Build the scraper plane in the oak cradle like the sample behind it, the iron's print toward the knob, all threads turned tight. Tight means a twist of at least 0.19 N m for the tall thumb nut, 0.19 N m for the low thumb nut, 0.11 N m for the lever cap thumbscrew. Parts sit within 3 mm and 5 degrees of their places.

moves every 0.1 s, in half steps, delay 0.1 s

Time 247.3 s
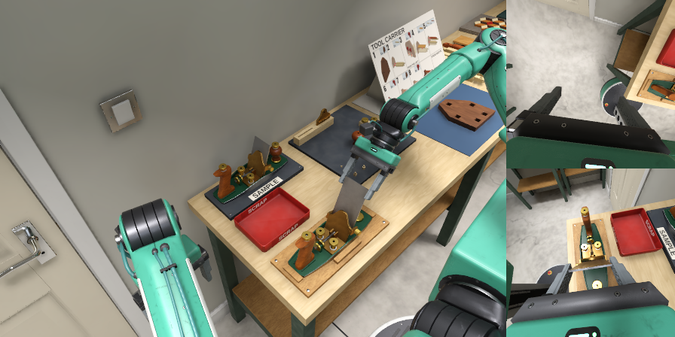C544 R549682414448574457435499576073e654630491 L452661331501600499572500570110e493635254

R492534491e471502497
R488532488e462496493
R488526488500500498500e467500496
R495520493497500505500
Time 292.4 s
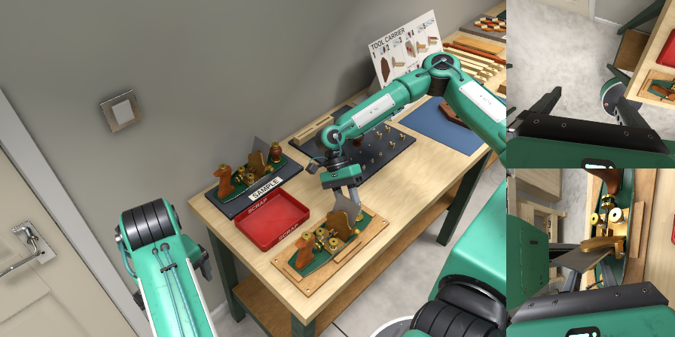C544 R550704412516576437431554548034e623639487 L453661332501600499572500570110e493635254

R495498505561530554500e529346434
R497498505555528547500
R499496504544522539500
R498496502536518532500e478384376
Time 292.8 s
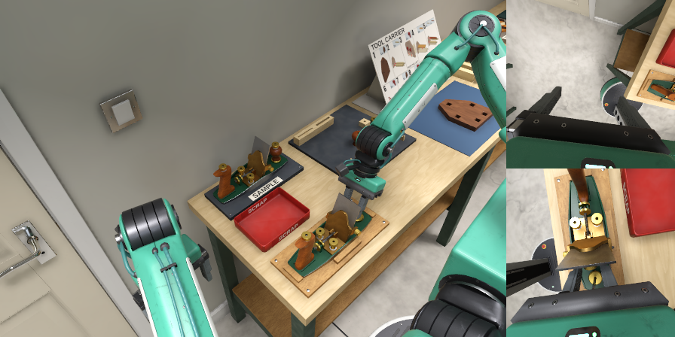C544 R549704413471593479435497576034e630606473 L453661332501600499572500570110e493635254

R501498504533518527500e471430408
R503500506538520530500e461490466
R499498508546524539500
R495494507551526546500
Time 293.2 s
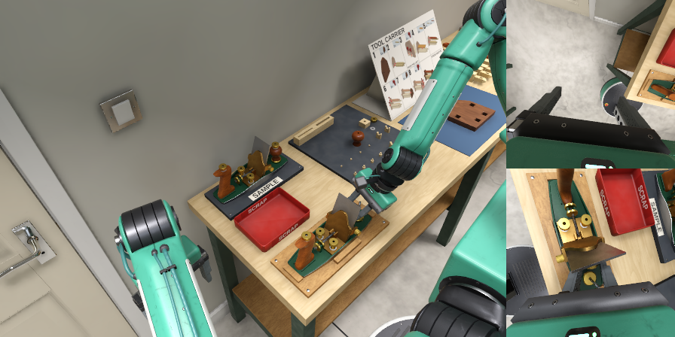C544 R549704414450586509450463578034e625591455 L452661331501600500572499570110e493635254

R494490501546524543500e389530445
R498492498539520536500
R500496502524512522500
R504498501510504508466
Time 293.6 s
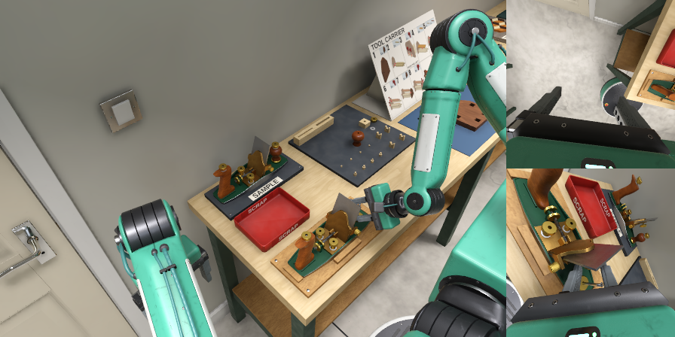C544 R548703414432559544479428566034e604596443 L452661331501600499572500570110e493635254

hold
hold
R504500499
hold
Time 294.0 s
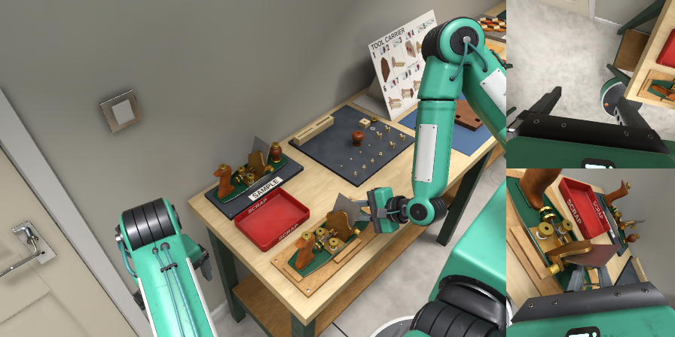C544 R548703414431554547484424563024e600597441 L453661332501600499572500570110e493635254

hold
R504500499488494490500
R504502499476490482500
R504504499466484471500e584490570
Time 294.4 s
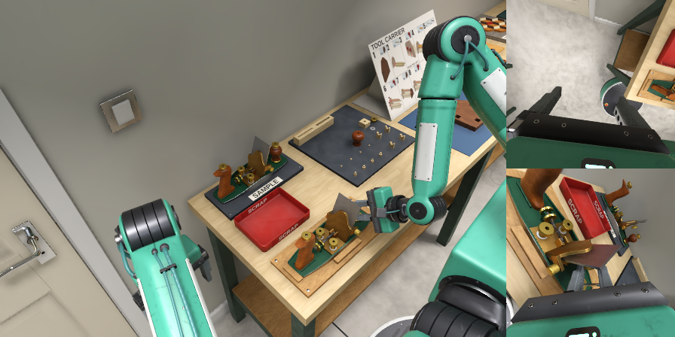C544 R548703414432558545480427565024e603597443 L452661331501600500572499570110e493635254

R506504497459480465500
R506504497454478461500e589492555
R508504497454478461500
R506502497457480465500e550536564
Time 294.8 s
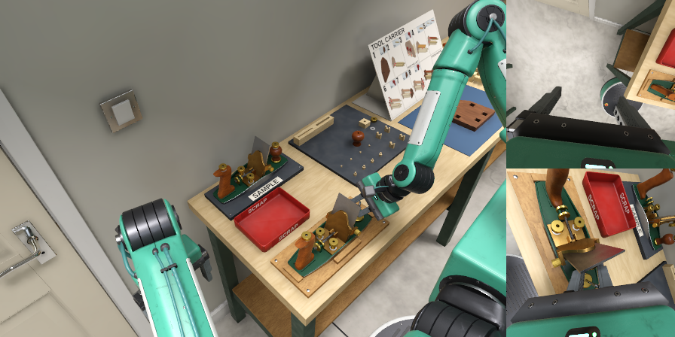C544 R548704414445582515455455577024e622594457 L453661332501600499572500570110e493635254

R504500497460482469500e536598607
R504502497458480467500e520630614
R504502497455480463500
R506500497454478461500
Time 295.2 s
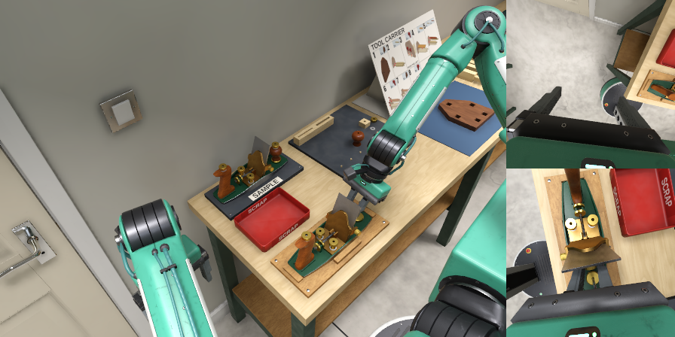C544 R549704413473593477434499575023e631617480 L453661332501600499572500570110e493635254

R506500497454478461500
R508500497453478462500
R506498497454478461500
R506498499454478461500
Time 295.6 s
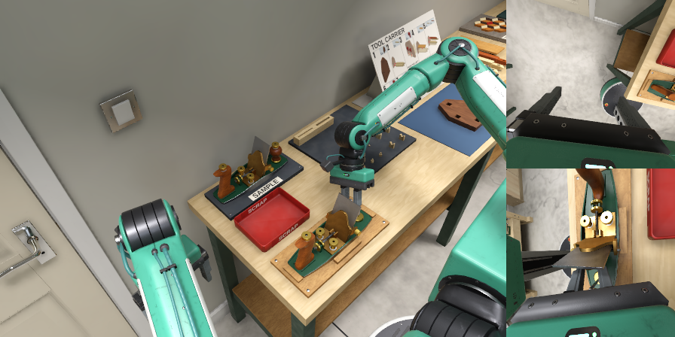C544 R550704412506583444429543556023e625640488 L452661331501600500572500570110e493635254

R506498499454478461500e451578497
R506498499454478461500
R506498499456478461500
R506498501462482468500
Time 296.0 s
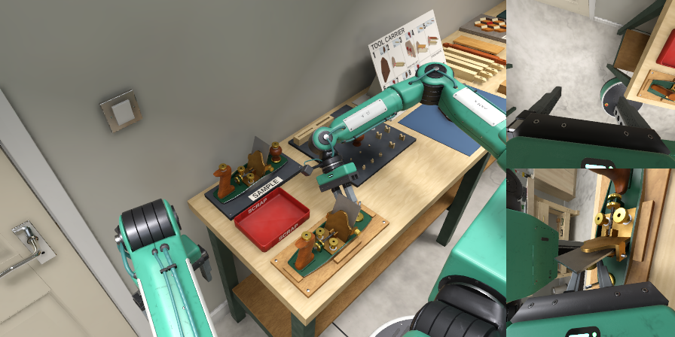C544 R550703412538553424440576523023e614657486 L452661331501600500572500570110e493635254

R506498501471486475500
R504500501483490485500
R504500501495496493511
hold
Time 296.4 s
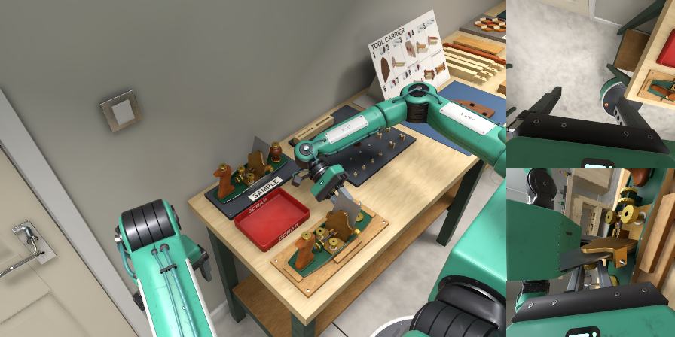C544 R551703411552531420452588503023e610665484 L452661331501600499572500570110e493635254

hold
hold
hold
R502500500510504510500
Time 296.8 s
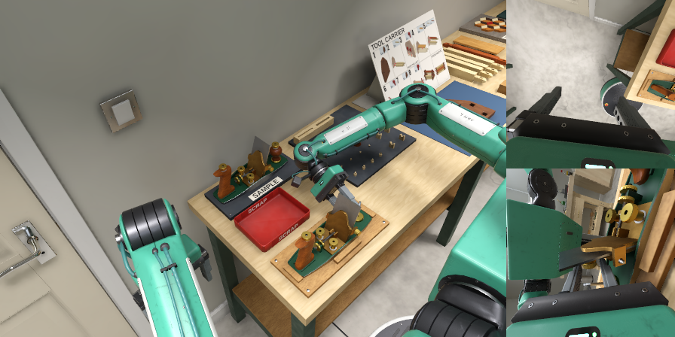C544 R551703412552531421453588503034e610665484 L452661332501600499572500570110e493635254

R500502500527512524500e524452512
R500502500545522537500
R500504500559530548500
R498504502565534557500e573382509
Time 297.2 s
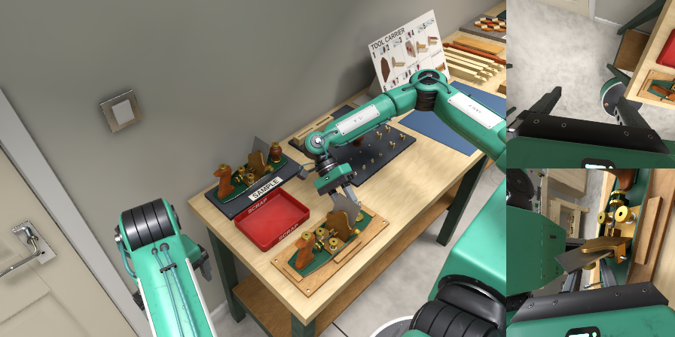C544 R550704412534559427438572530034e615655486 L452661332501600499572500570110e493635254

R497502505567534559500
R495498507567534557500
R495498505565534555500
R497498505558530551500
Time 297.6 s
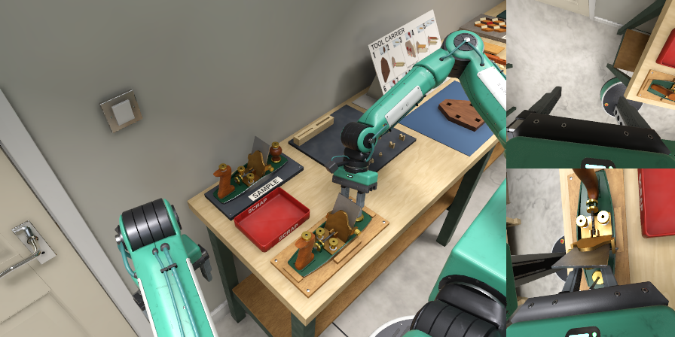C544 R549705413479593470433508573034e631618481 L453661332501600499572500570110e493635254

R499496504550524542500
R499496504543522537500e469392394
R501498506545522537500e453452429
R499498508550524540500
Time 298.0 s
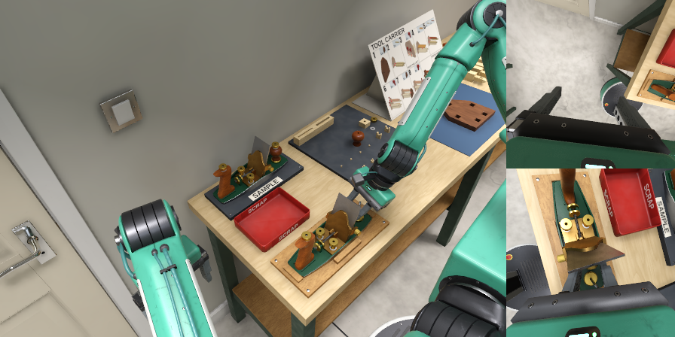C544 R549704413453588504447469579034e628597463 L452661331501600500572500570110e493635254

R495494507551526546500
R494492503547524544500e386526441
R498492498539520536500
R500494500522512522500
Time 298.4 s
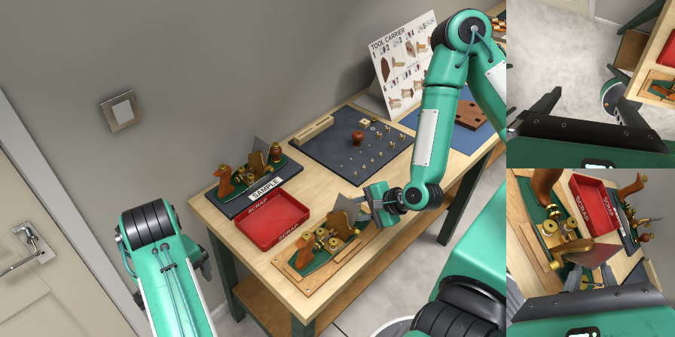C544 R548704414433562541476430567034e609598451 L452661331501600499572500570110e493635254

R502496502508504509465
R505498503502502502500
hold
hold
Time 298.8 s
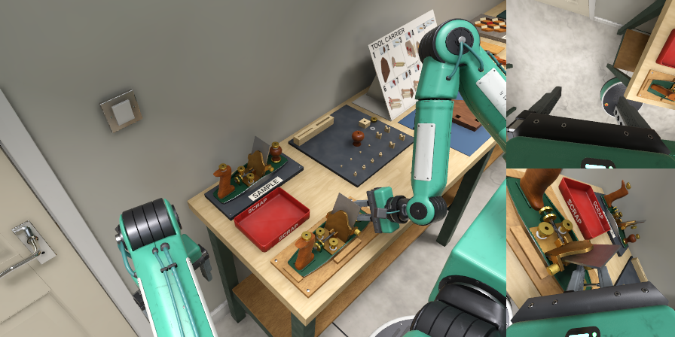C544 R548703414431554547483424563024e600600445 L453661332501600499572500570110e493635254

hold
hold
R504502499488496490500
R504502499476490480500
